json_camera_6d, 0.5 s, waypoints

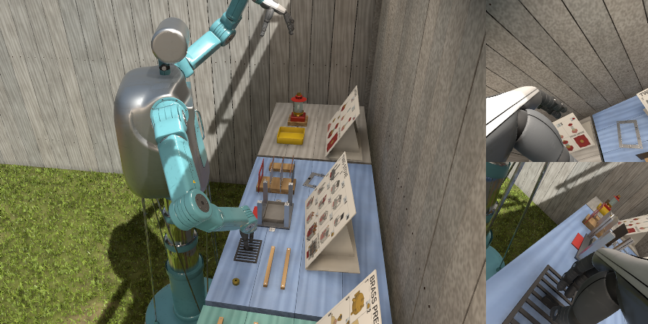R 18 304 1544, 3 87 50, 21 -49 84, 22, tips 15 28 124, 24 65 125, 6 65 125. L 136 -519 1633, 3 87 50, -99 10 -11, 96, tips 15 12 123, 21 -106 124, 4 -106 125. Base. Camera 1073, -3 -87 -50
{"right": {"position": [0.018, 0.304, 1.544], "rotation": [-0.978, -0.079, 0.194, 0.207, -0.495, 0.844], "gripper": 0.022, "thumb": [0.015, 0.028, 0.124], "index": [0.024, 0.065, 0.125], "middle": [0.006, 0.065, 0.125]}, "left": {"position": [0.136, -0.519, 1.633], "rotation": [0.144, 0.487, -0.861, -0.989, 0.099, -0.109], "gripper": 0.096, "thumb": [0.015, 0.012, 0.123], "index": [0.021, -0.106, 0.124], "middle": [0.004, -0.106, 0.125]}, "base": [0.000, 0.000, 0.000]}

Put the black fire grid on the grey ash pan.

{"right": {"position": [0.019, 0.323, 1.555], "rotation": [-0.979, -0.068, 0.191, 0.199, -0.487, 0.850], "gripper": 0.022, "thumb": [0.015, 0.028, 0.125], "index": [0.024, 0.066, 0.125], "middle": [0.006, 0.066, 0.125]}, "left": {"position": [0.136, -0.519, 1.633], "rotation": [0.144, 0.487, -0.862, -0.989, 0.099, -0.109], "gripper": 0.096, "thumb": [0.015, 0.012, 0.123], "index": [0.021, -0.106, 0.124], "middle": [0.004, -0.106, 0.125]}, "base": [0.000, 0.000, 0.000]}
